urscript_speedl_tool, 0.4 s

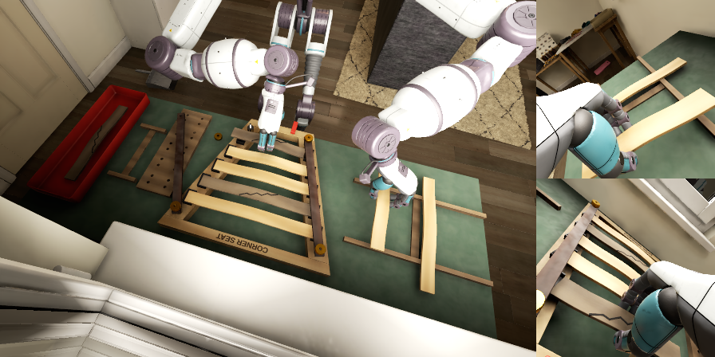R 27 718 543, -8 100 2, -28 0 -96, 32, tips 21 32 153, 34 84 155, 9 84 155. L 376 710 330, 0 100 0, -95 0 30, 32, tips 22 -33 153, 34 -86 154, 9 -85 154. Base. Camera 789, 3 88 48, 100 -3 0

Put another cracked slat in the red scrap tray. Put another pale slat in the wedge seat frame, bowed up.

speedl(in_tool([-0.059, -0.001, -0.050, 0.00, 0.04, 0.00]), a=5) # right
rq_move(219) # right
set_thumb([0.000, 0.000, 0.000]) # right
set_index([0.000, 0.000, 0.000]) # right
set_middle([0.000, 0.000, 0.000]) # right
speedl(in_tool([0.000, 0.000, 0.000, 0.00, 0.00, 0.00]), a=5) # left
rq_move(218) # left
set_thumb([0.000, 0.000, 0.000]) # left
set_index([0.000, 0.000, 0.000]) # left
set_middle([0.000, 0.000, 0.000]) # left
set_base([0.000, 0.000, 0.000])
